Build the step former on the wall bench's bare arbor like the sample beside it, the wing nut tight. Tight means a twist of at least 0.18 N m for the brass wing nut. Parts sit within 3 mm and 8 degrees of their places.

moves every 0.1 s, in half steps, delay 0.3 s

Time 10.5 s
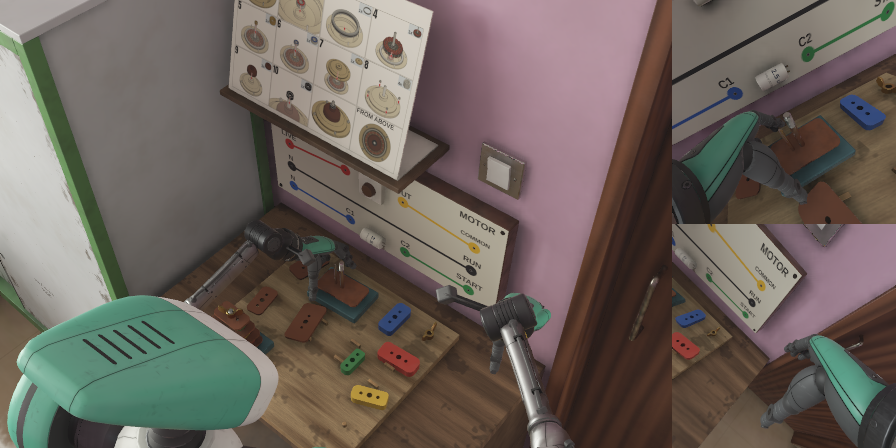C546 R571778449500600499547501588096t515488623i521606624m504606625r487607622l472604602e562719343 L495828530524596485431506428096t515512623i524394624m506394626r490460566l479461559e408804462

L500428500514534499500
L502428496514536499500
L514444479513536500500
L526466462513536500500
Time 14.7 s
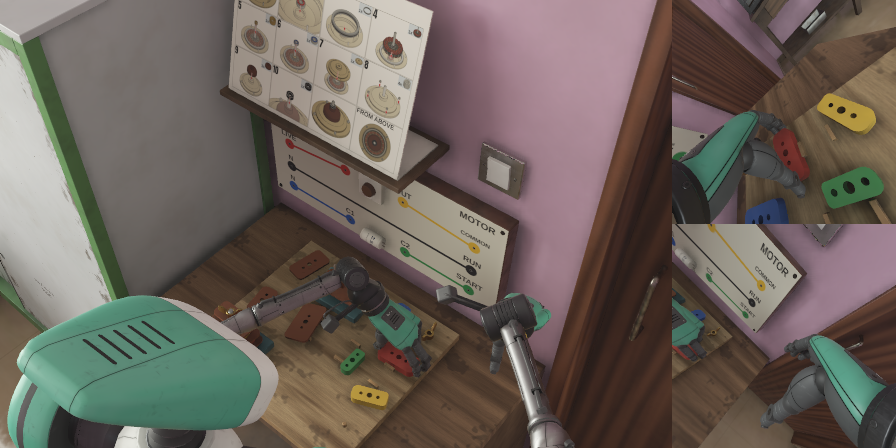C546 R571778449500600499547501588096t515488623i521606624m504606625r487607622l472604602e562719343 L530835482508599509420501560086t515504625i524403625m506402625r490460566l479461559e433794461

Lm500505500
Lm500505500
Lt500495502i500502501m500501500
Lt500487503i500506501m500503500r500500498l500500498
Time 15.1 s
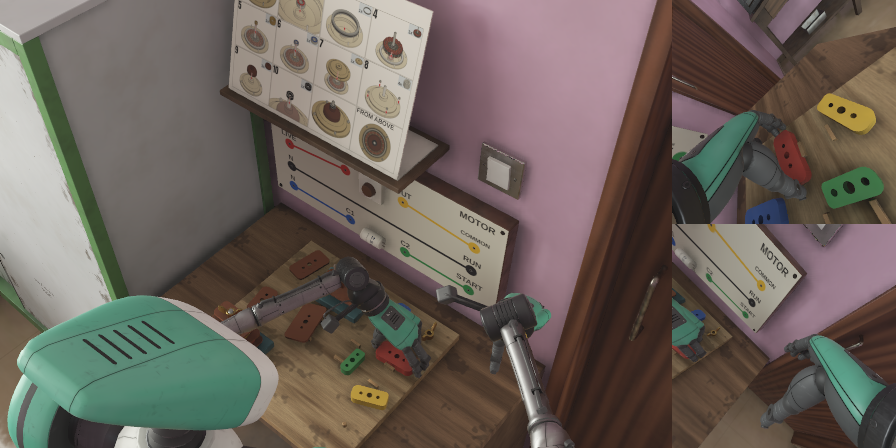C546 R571778449500600499547501588096t515488623i521606624m504606625r487607622l472604602e562719343 L530835482508599509420501560089t515509624i524401625m506408625r490460566l479461559e433794461

Lt500480503i500509501m500506499r500500497l501500497
Lt500481503i500508501m500509499
Lm500512499r500500497l501499497
Lt500486502r500500497
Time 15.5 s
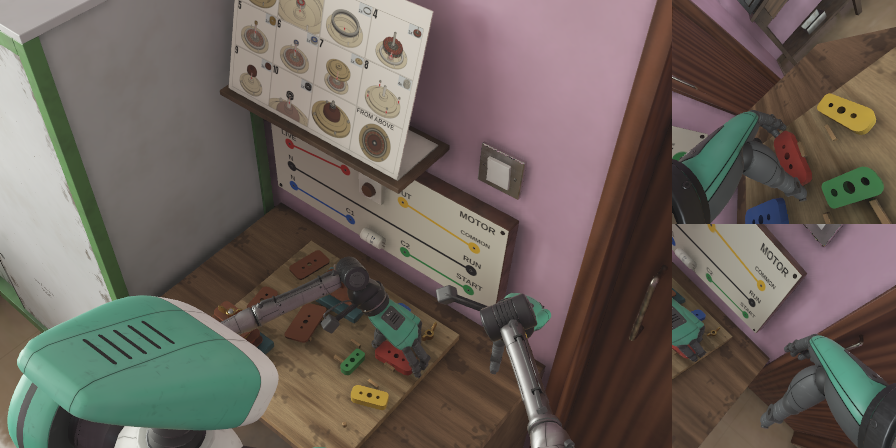C546 R571778449500600499547501588096t515488623i521606624m504606625r487607622l472604602e562719343 L530835482508599509420501560085t515506625i524405626m506408626r490460565l479461558e433794461

Ll500500498
Lr500500497l500500498
hold
Lr500499497l500499498
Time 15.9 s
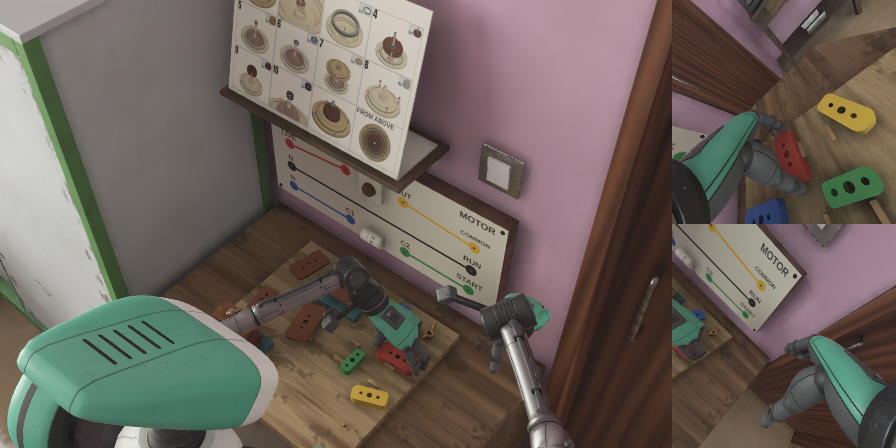C546 R571778449500600499547501588096t515488623i521606624m504606625r487607622l472604602e562719343 L530835482508599509420501560082t515504625i524406626m506407625r490460560l479460554e433794461

L500490500
L498472501
L488446507r499499498l500499499
L472426519
L453420534498500501500
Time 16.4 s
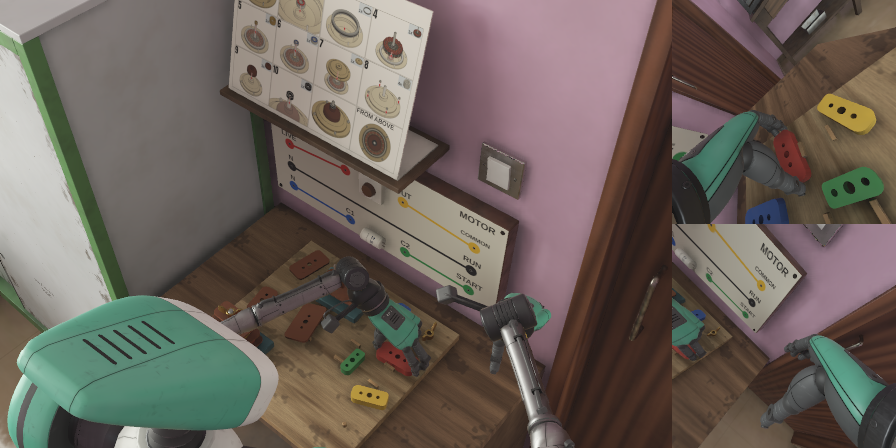C546 R571778449500600499547501588096t515488623i521606624m504606625r487607622l472604602e562719343 L530834482508599509420501560082t515504625i524406626m506407625r490459558l479459552e433793461

L434428549497500502500
L427440560r500498499l500500499
L426446568497500502500
L432452576
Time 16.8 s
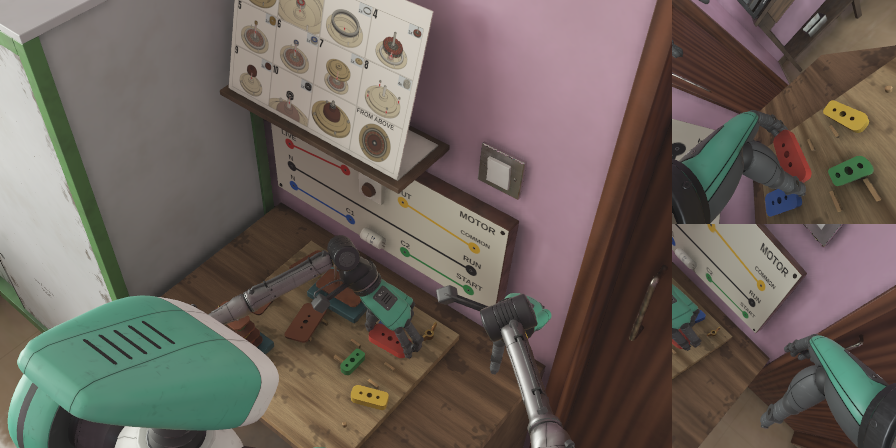C546 R571778449500600499547501588096t515488623i521606624m504606625r487607622l472604602e562719343 L522819487508599509420501560082t515504625i524406626m506407625r490458556l478459551e427790467

L441456584
L454464594497500502500
L469472606
L482486593
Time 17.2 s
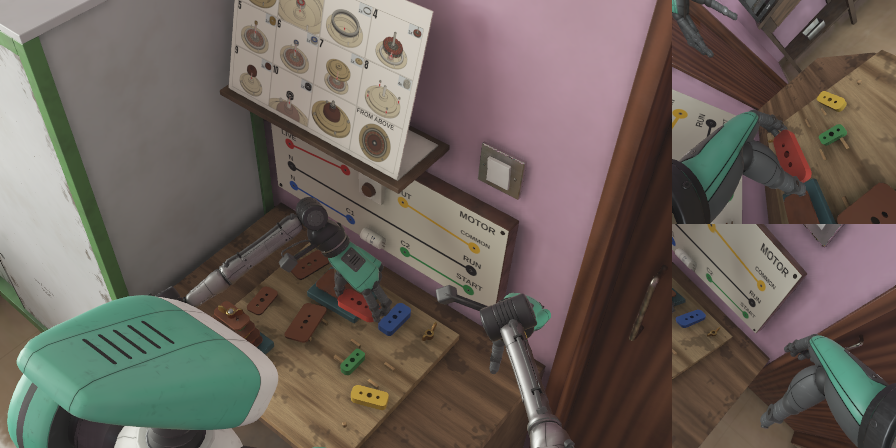C546 R571778449500600499547501588096t515488623i521606624m504606625r487607622l472604602e562719343 L506807504507599507420501560082t515504625i524406626m506407625r490457556l478459551e421784472

L489502570501500502500
L494508541
L497504515
L500502503
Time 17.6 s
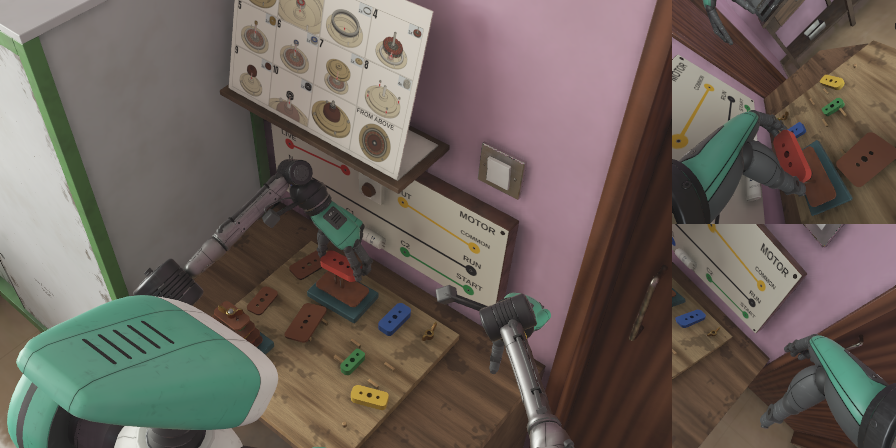C546 R571778449500600499547501588096t515488623i521606624m504606625r487607622l472604602e562719343 L501804522506600505420502560082t515504625i524406626m506407625r490457556l478459551e428768475

L500502500501500502500
hold
hold
L503500495503502498500
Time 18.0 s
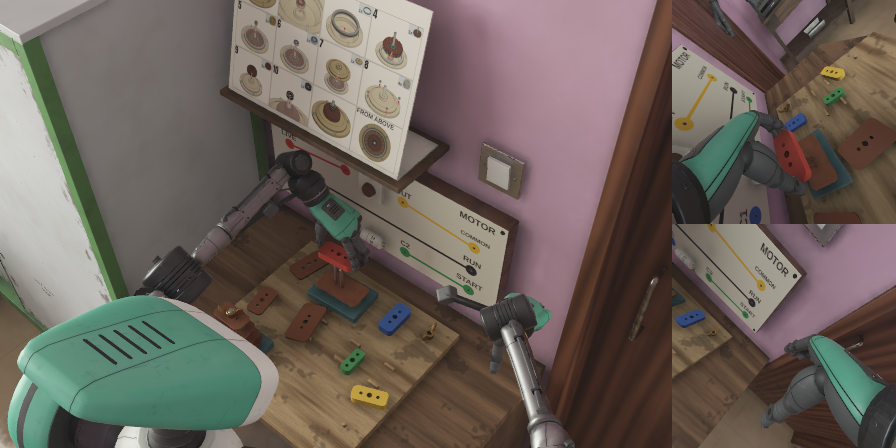C546 R571778449500600499547501588096t515488623i521606624m504606625r487607622l472604602e562719343 L501805525506600506420501560082t515504625i524406626m506407625r490457556l478459551e431765475

L507502492506504495500
L505506493505504496500
L502508496
L500512500t499487502i499505501
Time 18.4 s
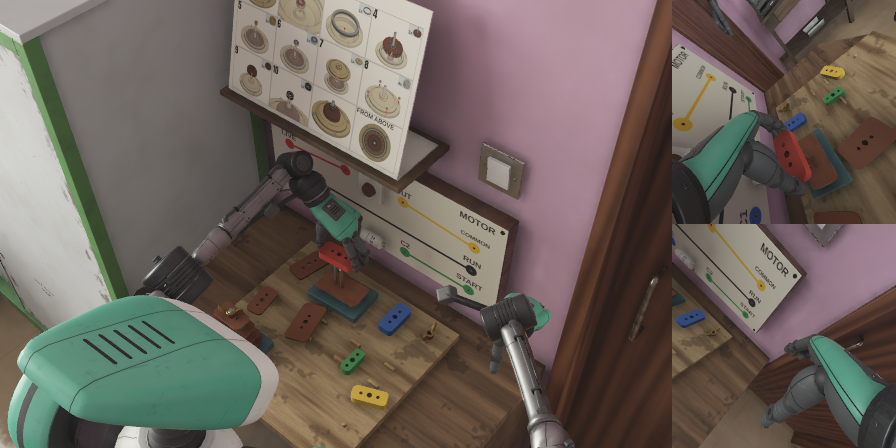C546 R571778449500600499547501588096t515488623i521606624m504606625r487607622l472604602e562719343 L502805524507599508421501561082t515504625i524406626m506407625r490457556l478459551e429768475

L500510500
L500506500
hold
hold
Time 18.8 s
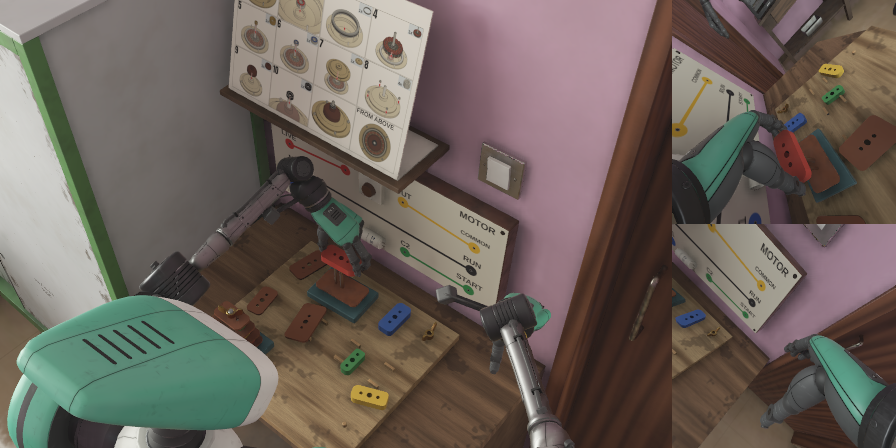C546 R571778449500600499547501588096t515488623i521606624m504606625r487607622l472604602e562719343 L502808524508599509422501562082t515505625i523407627m506408626r490457556l478459551e429769475

hold
hold
L500516500
L499536498
L499550498
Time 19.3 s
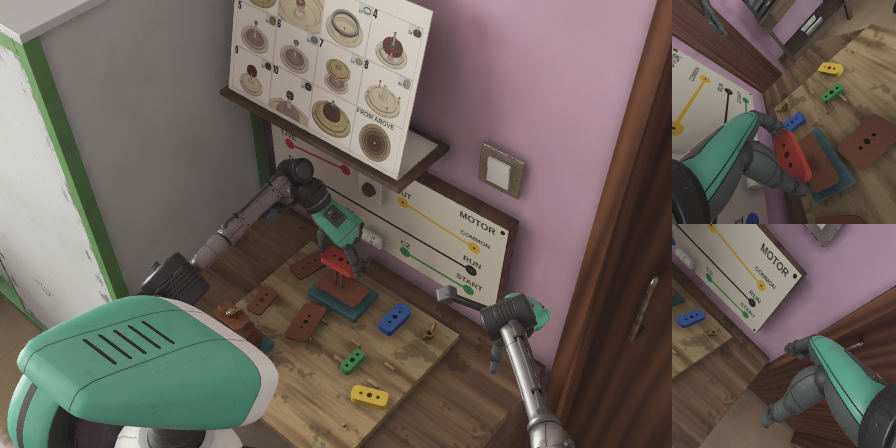C546 R571778449500600499547501588096t515488623i521606624m504606625r487607622l472604602e562719343 L502808524508599509422501562082t515505625i523407627m506408626r490457556l478459551e429769475

L500554500
L500554500
L500550500
L500538500
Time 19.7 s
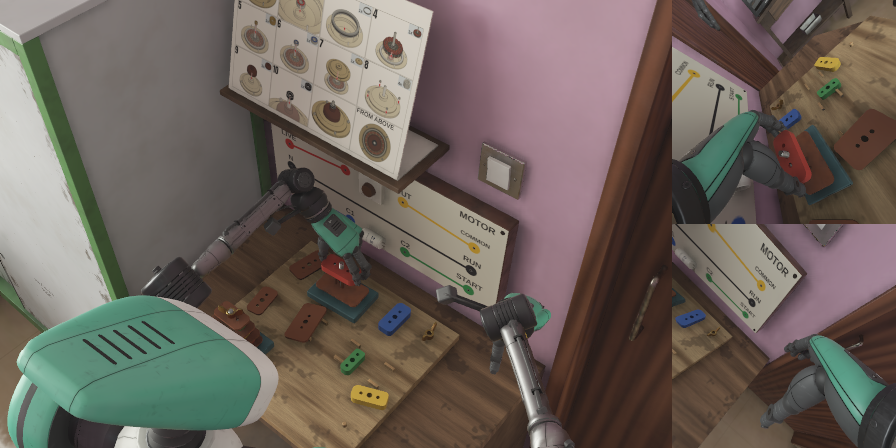C546 R571778449500600499547501588096t515488623i521606624m504606625r487607622l472604602e562719343 L502817524508599508422501562082t515505625i523407627m506408626r490457556l478459551e430772474

L500524500
hold
L500502500
hold
